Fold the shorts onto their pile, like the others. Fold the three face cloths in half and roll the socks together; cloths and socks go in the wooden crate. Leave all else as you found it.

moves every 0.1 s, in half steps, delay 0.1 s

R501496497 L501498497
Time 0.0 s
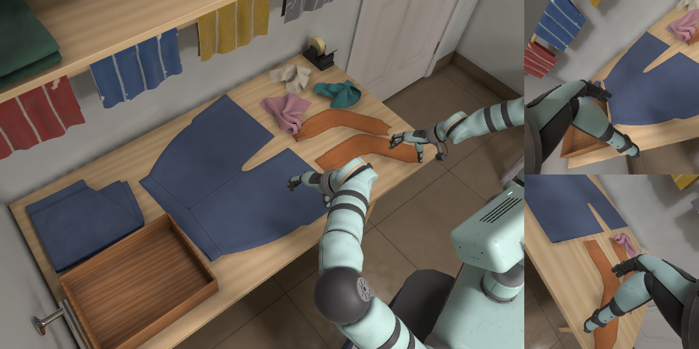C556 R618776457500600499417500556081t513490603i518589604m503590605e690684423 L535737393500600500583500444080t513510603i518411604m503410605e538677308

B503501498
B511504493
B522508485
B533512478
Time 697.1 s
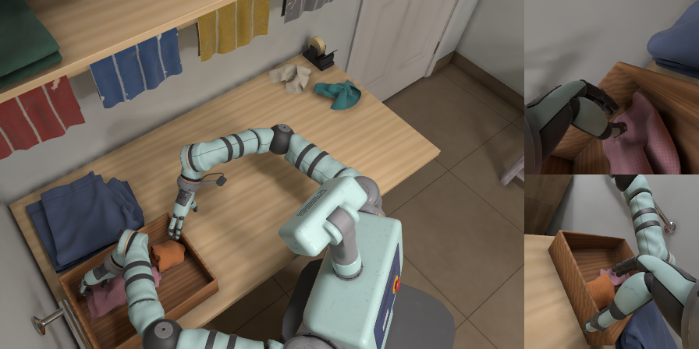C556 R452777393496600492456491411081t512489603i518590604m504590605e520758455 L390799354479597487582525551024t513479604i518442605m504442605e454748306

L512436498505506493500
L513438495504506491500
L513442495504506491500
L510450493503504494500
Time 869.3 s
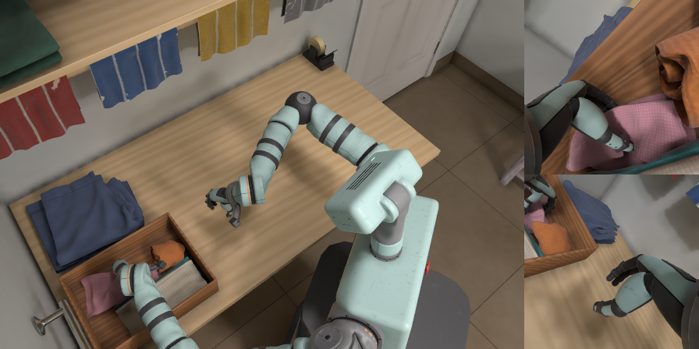C556 R476772401500600500415500553040t513513605i518565605m504566605e532723455 L409809365498600501579502438044t509503604i518446606m503447605e475766293

L502472499499500498500
L502458499498500496500
L504450498498500496500
L503444494495506496500
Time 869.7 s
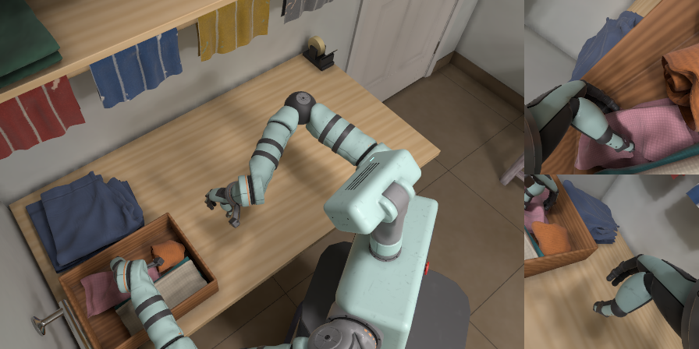C556 R476772401500600500415500553040t513513605i518565605m504566605e532723455 L409803365500600500579500438044t510503605i518446606m503447606e474763293

L503442492494510492500
L502464495
hold
L502496499
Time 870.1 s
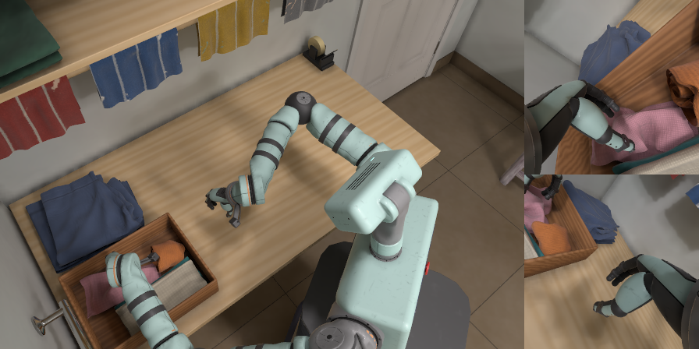C556 R476772401500600500415500553040t513513605i518565605m504566605e532723455 L409794364504600497576495435044t510503605i518446606m503447606e472758293

L504494498t503498500i500498500m500498500
L502482490497504499500t503492500
L499468480495506496500t502489500
L498458474495508494500t501489500
L498456470494510492500t500489500
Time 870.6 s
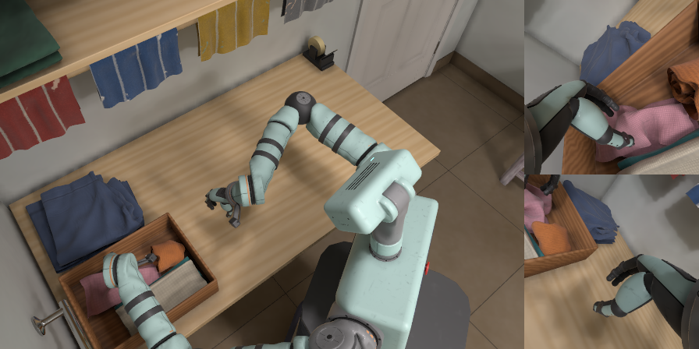C556 R476772401500600500415500553040t513513605i518565605m504566605e532723455 L408791361505600495574493433039t513496605i518444606m503445606e472756293

L494456463492510493500t500487500
L492456459492510493500t500487500
L490460460492510493500t500491498i500506498m500502498
L490466460495508494500t500498500i500500499m500499500
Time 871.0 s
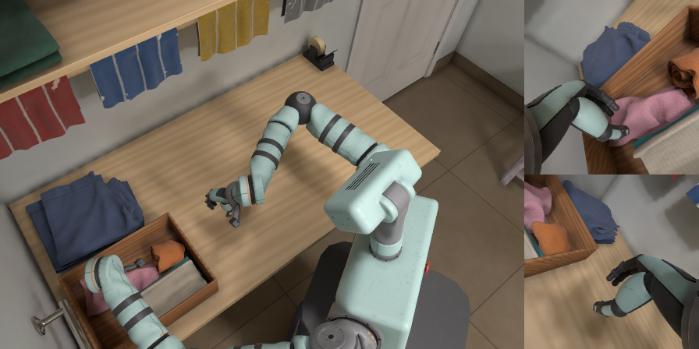C556 R476772401500600500415500553040t513513605i518565605m504566605e532723455 L407782353510599489568485428025t513482605i518444606m503445606e470749292

L492470463495506496500t500496499i500502499m500500499
L494478471495506496500t500499501i500497501m500498501
L499486485m500499500
hold
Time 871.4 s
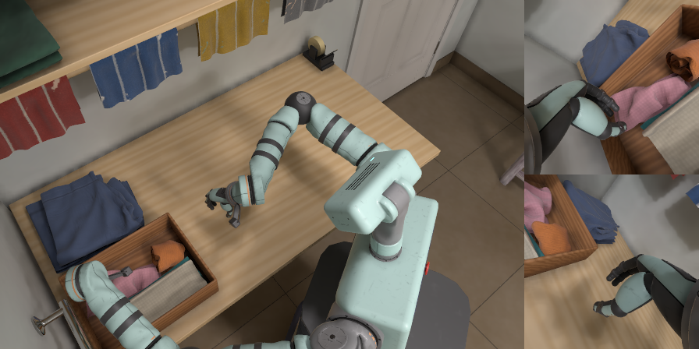C556 R476772401500600500415500553040t513513605i518565605m504566605e532723455 L404776345514598485563480425019t513477604i518446605m503445605e470745291

L503496501498500501500
hold
hold
L504506512502498504500t500498499i500501499
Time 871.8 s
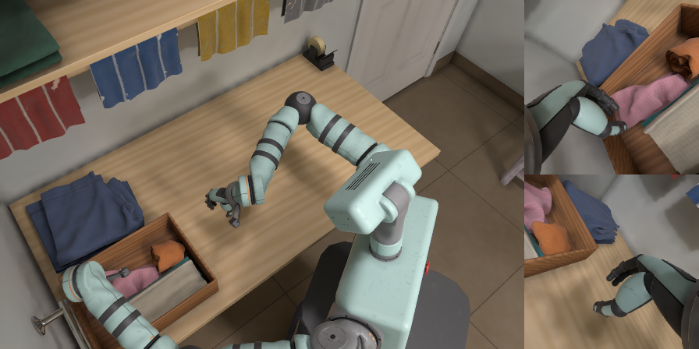C556 R476772401500600500415500553040t513513605i518565605m504566605e532723455 L404776345514598484563479425020t513477605i518445605m503444605e469744292

L501516524504496507500t500499500i500501500m500501500
L499520528505496509500
L496524531504496512500
L493528531505496513500
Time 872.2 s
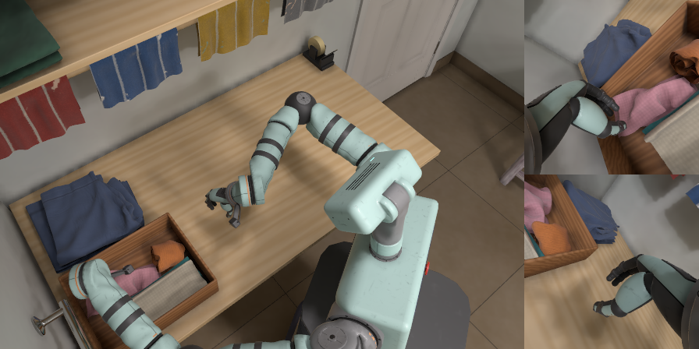C556 R476772401500600500415500553040t513513605i518565605m504566605e532723455 L403779349510599487565483426019t513476605i518445605m503445605e470747293

L490530528506496512500
L488532524506494512500
L484534522506494515500
L476536515505496513500
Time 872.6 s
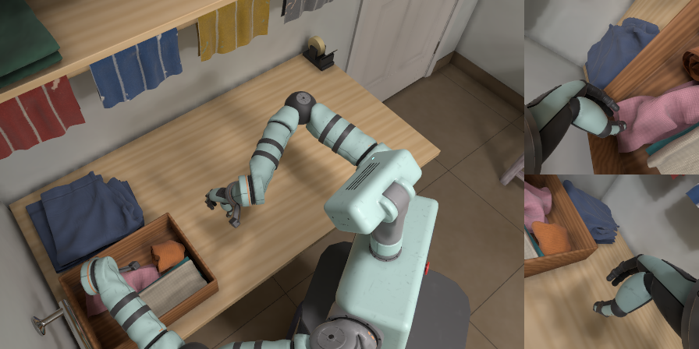C556 R476772401500600500415500553040t513513605i518565605m504566605e532723455 L400787355501600491569493428018t513476605i518446605m503445605e470751295

L469536505501498511500
L467534501501498511500
L470534498503496510500
L479534495502498508500
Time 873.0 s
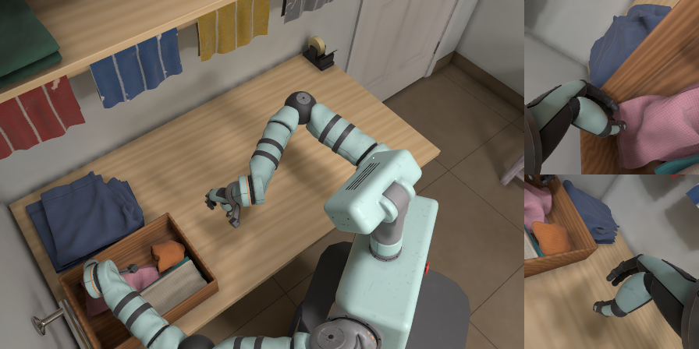C556 R476772401500600500415500553040t513513605i518565605m504566605e532723455 L393795358493599493571500430018t513476605i518446605m503445605e471755301

L489532497
L496530497
L501524497
L504512498
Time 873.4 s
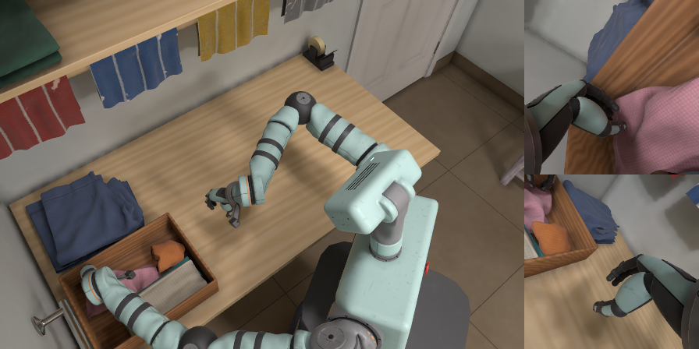C556 R476772401500600500415500553040t513513605i518565605m504566605e532723455 L389804357490599494572503430018t513476605i518446605m503445605e472757305

hold
L504496500
hold
hold
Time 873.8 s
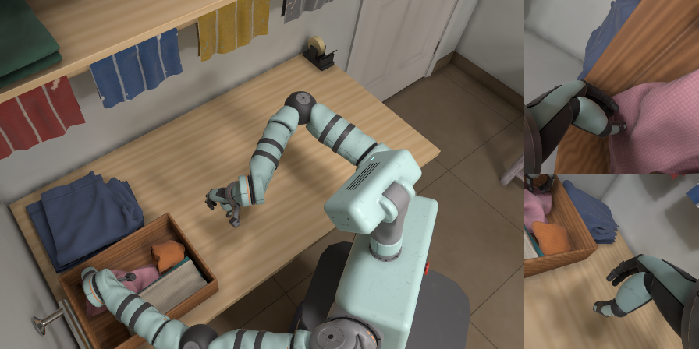C556 R476772401500600500415500553040t513513605i518565605m504566605e532723455 L388806357490599494572503430018t513476605i518446605m503445605e472757306

hold
hold
L507494496
hold
hold
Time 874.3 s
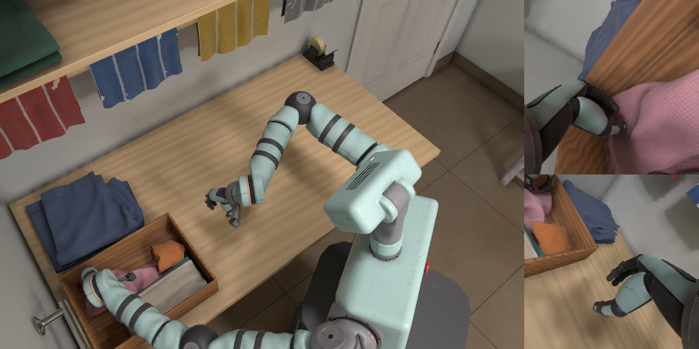C556 R476772401500600500415500553040t513513605i518565605m504566605e532723455 L388806357490599494572503431018t513476605i518446605m503445605e472757306

hold
L504500500
L504508500
L506506499
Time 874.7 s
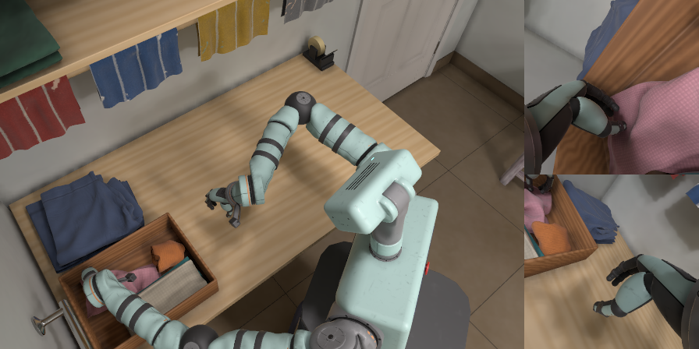C556 R476772401500600500415500553040t513513605i518565605m504566605e532723455 L388807357490599494572503430018t513476605i518446605m503445605e472757306

L506498499
hold
L506496499
L504498500
hold
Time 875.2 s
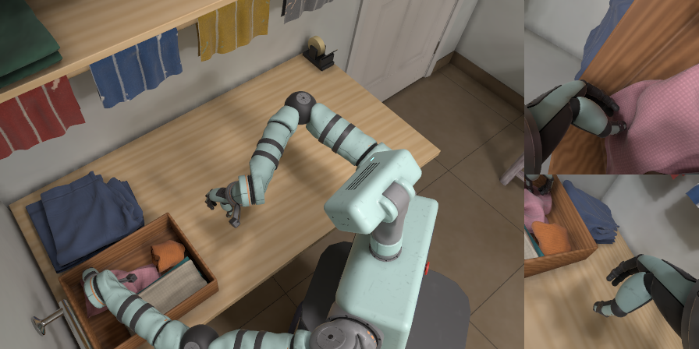C556 R476772401500600500415500553040t513513605i518565605m504566605e532723455 L389808357490599494572503430018t513476605i518446605m503445605e473758306

L506498499
L506498499
hold
hold
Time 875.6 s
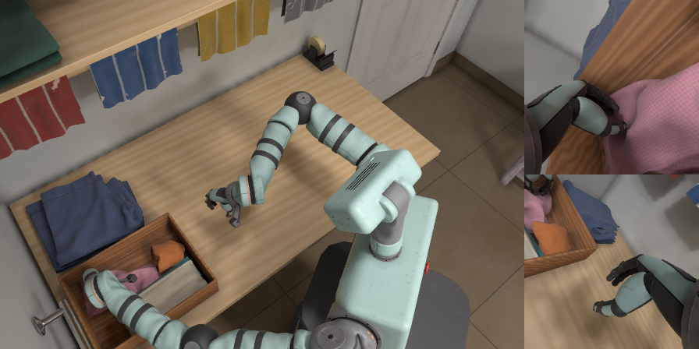C556 R476772401500600500415500553040t513513605i518565605m504566605e532723455 L388808357490599494572503430018t513476605i518446605m503445605e473758306

hold
L506498499
L505500497
L502498495
L501496493
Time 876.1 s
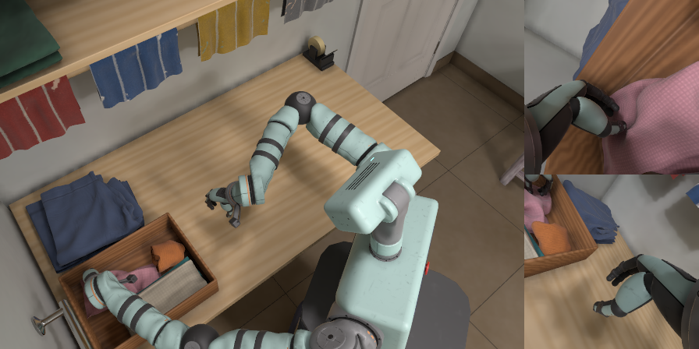C556 R476772401500600500415500553040t513513605i518565605m504566605e532723455 L388809356490599494572503431018t513476605i518446605m503445605e473758306

L501498493
L502496490
L502496490t499500499
L499498489
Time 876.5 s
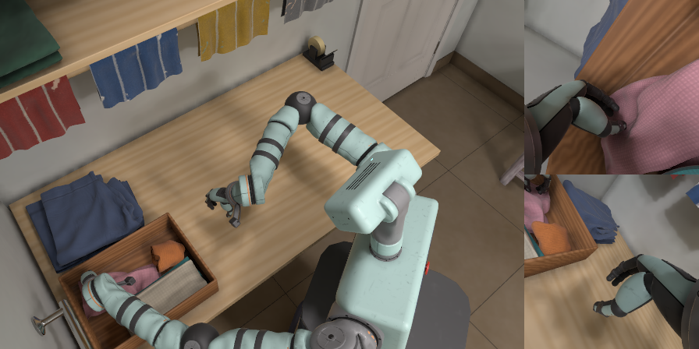C556 R476772401500600500415500553040t513513605i518565605m504566605e532723455 L387809355490599494572503430018t513476605i518446605m503445605e473758307

L500496491
L502496490t499500500
L502498490
L502498490
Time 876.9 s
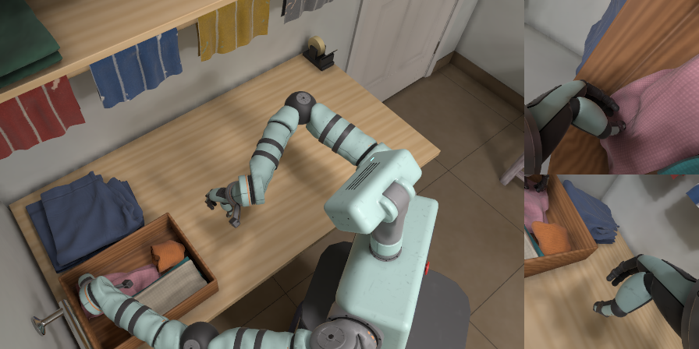C556 R476772401500600500415500553040t513513605i518565605m504566605e532723455 L386809353490599494572503430018t513476604i518446605m503445605e472757307

L502496490t500500501
L502498490
L503498494
Lt500501500
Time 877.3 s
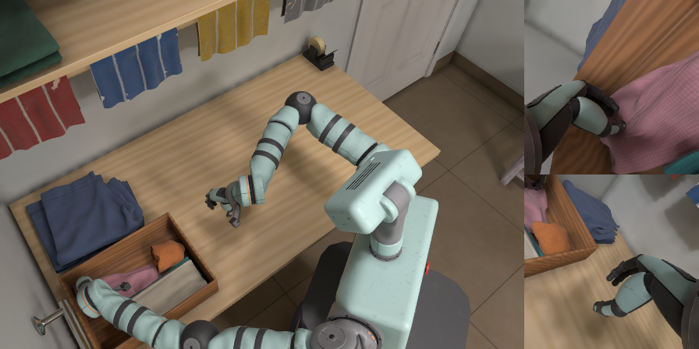C556 R476772401500600500415500553040t513513605i518565605m504566605e532723455 L385809351490599494572503431017t513475605i518446605m503445605e472756308

L505498497
Lt499502500
L505496497
L508482498m500500501
L511466499
L514456502499500498500
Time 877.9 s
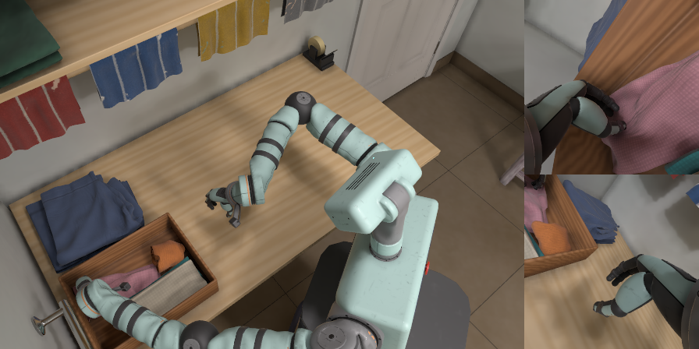C556 R476772401500600500415500553040t513513605i518565605m504566605e532723455 L385808351490599494572503431018t513476605i518446605m503445605e472756307

L521452505497502495500t500499500
L531450507496502493500m500500499
L539448509497502490500
L542448507497504490500
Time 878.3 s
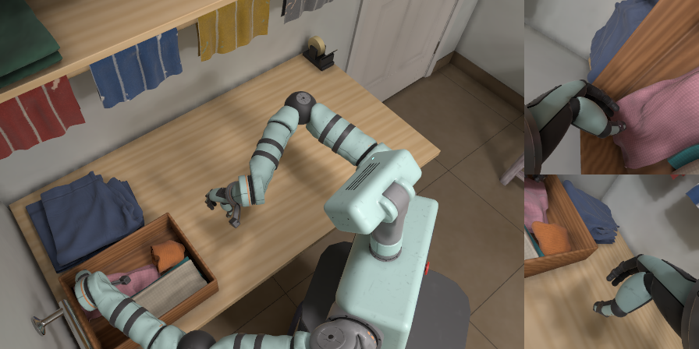C556 R476772401500600500415500553040t513513605i518565605m504566605e532723455 L389798352493599492571499430018t513476605i518446605m503445606e471755301

L543446505499506489500
L546448501498504488500
L546450498496504488500
L546452497497504490500
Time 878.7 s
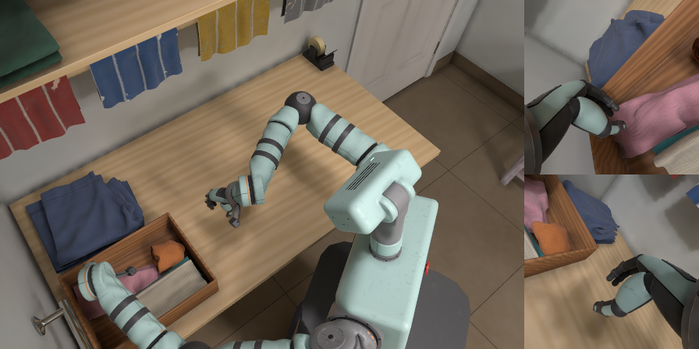C556 R476772401500600500415500553040t513513605i518565605m504566605e532723455 L398787353500599490569492428018t513476605i518446605m503445605e471753295

L546454497499504489500
L544458493499504489500
L541462492498504492500
L537468492498504492500
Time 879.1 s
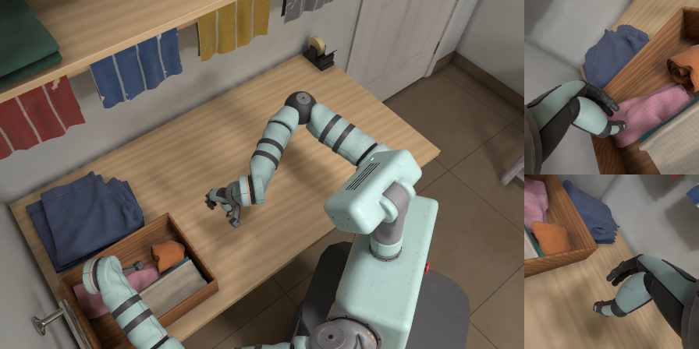C556 R476772401500600500415500553040t513513605i518565605m504566605e532723455 L408778352507599488566486426018t513476605i518446605m503445605e471750290

L530474493499502494500
L519484497
hold
hold
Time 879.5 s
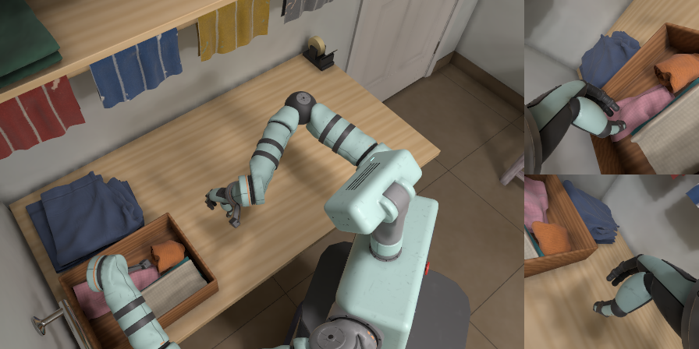C556 R476772401500600500415500553040t513513605i518565605m504566605e532723455 L414773350510599487564483425018t513476605i518446605m503445605e471748286

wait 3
L503496501
hold
hold
R506494508t500498500i500503500m500502500 L515488508502498499500t500503500i500497500m500498500
R511488517500498500500t500492500i500508500m500507500 L529478512503496501500t500509500i500492500m500492500
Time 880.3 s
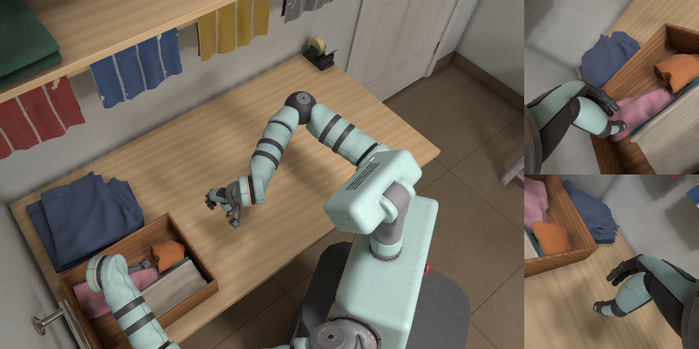C556 R476772401500600500415500553040t513513605i518565605m504566605e532723455 L414773350510599487564483425018t513476605i518446605m503445605e471748286

R516486523t500487500i500513500m500513500 L537472515502494504500t500514500i500486500m500487500
R518486527500498500500t500483500i500516500m500516500 L542470516505492504500t500517500i500483500m500483500
R518484529500496500500t500486500i500513500m500513500 L547468516505492504500t500518500i500482500m500482500
R518482531i500507500 L549468517504492503500t500518500i500482500m500482500
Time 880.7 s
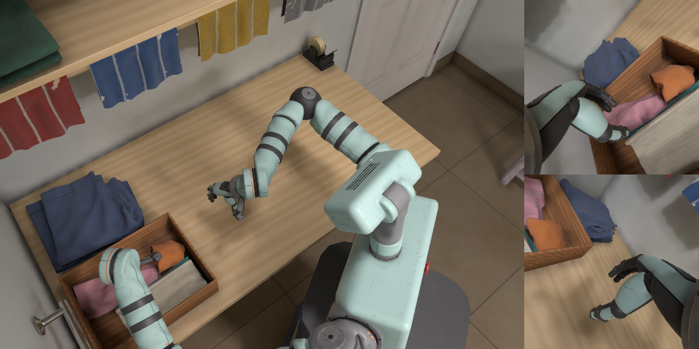C556 R479770406500600500414500551065t513501605i518578605m504578605e536722459 L421768353509599490568486428043t512488605i518432606m503433605e471747283

R519484533500498500500 L552468518505492502500t500513499
R520484535500496500500 L558470520506492503500t500507499
R523484535500496500500 L562472520505490504500
R526484536500496500500 L564474519505490504500
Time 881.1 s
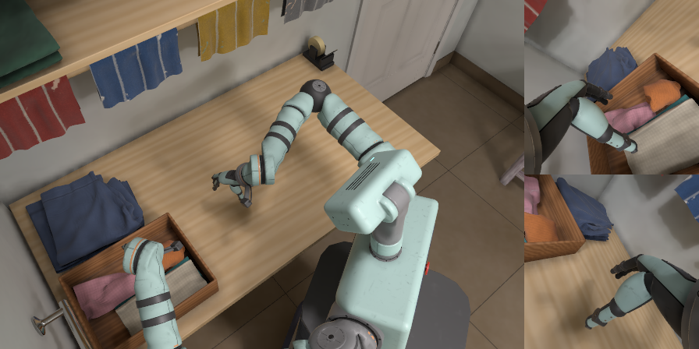C556 R482767413500600500413500549080t512493604i518586605m504585605e543721465 L432762357506600494573491432078t513506604i518414605m503415605e471744280

R526484536 L563478517504488503500
R524484537500498500500 L561478518504488503500
R523484535500496500500 L560482516504490503500
R522488534 L558484512503490501500
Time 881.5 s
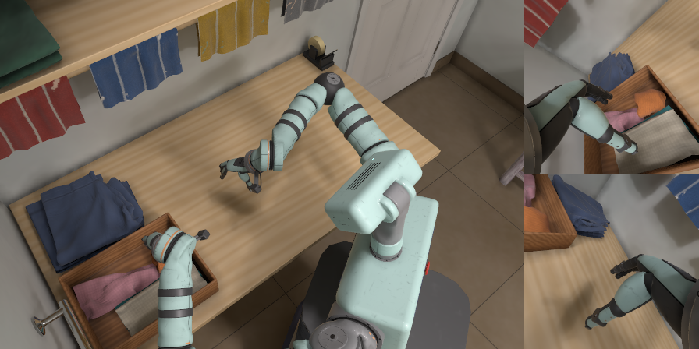C556 R487764421500600500412500547080t512493604i518585605m504586605e553720471 L446758362503600498579496439079t512506604i518414605m503415605e471739279

R520488530500498500500 L555486510501490502500
R520488526 L550488510501492502500
R518490522502498499500 L546490510503492501500
R515492519502496499500 L539492506503494501500
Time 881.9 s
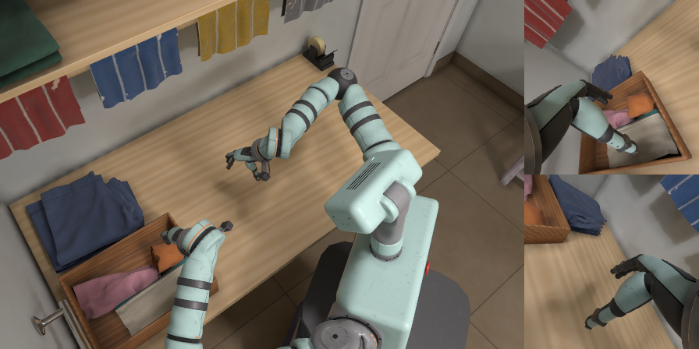C556 R492761428500600500411500545080t512493604i518585605m504586605e561720476 L458755364501600499583499444079t512506604i518414605m503415605e471733280

R508494511500498500500 L522494502
R504496503
L502498499500500500500
hold
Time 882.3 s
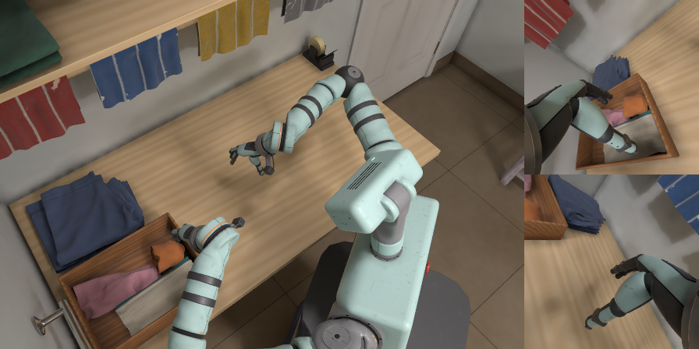C556 R494761431500600500410500543080t512493604i518585605m504586605e565720477 L463754365500600500585500447079t512506604i518414605m503415605e471731281

hold
hold
hold
hold
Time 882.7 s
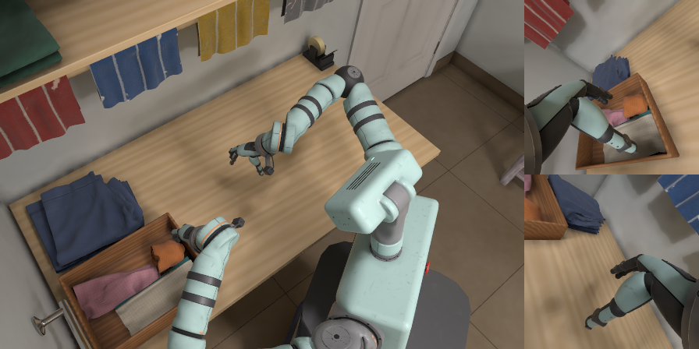C556 R494761431500600500410500543080t512493604i518585605m504586605e565720477 L463755365500600500585500447079t512506604i518414605m503415605e471731282

hold
hold
hold
hold
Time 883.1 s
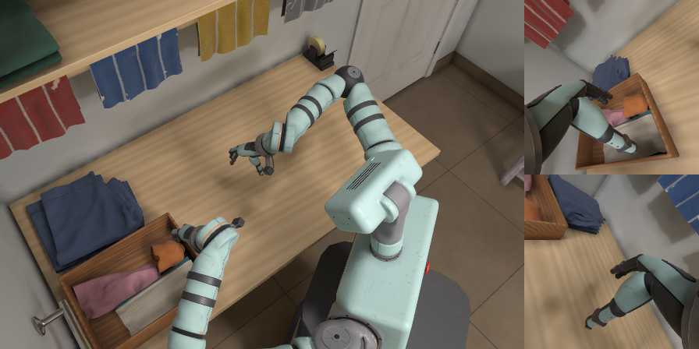C556 R494761431500600500410500543080t512493604i518585605m504586605e565720477 L463755365500600500585500447079t512506604i518414605m503415605e471731282

done
